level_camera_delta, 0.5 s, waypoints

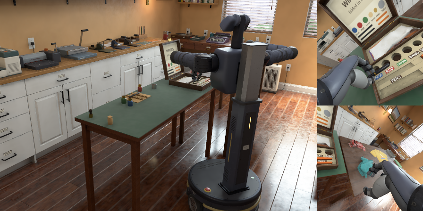R 681 528 2388, -4 98 17, -23 -18 96, 39, tips 15 20 124, 24 74 126, 7 74 125, -10 40 66, -21 39 59. L 325 643 2241, -3 100 2, 85 4 -52, 7, tips 15 -35 124, 24 -57 125, 6 -57 125, -10 -42 56, -22 -42 51. Base. Camera 1510, 1 37 93, 100 -3 0

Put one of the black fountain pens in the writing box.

R500499500500500500499t500501500i500500500m500500500r500500500l500500499 L542518541501500499493t501487495i499506498m499507497r500501501l501501501 B500500499
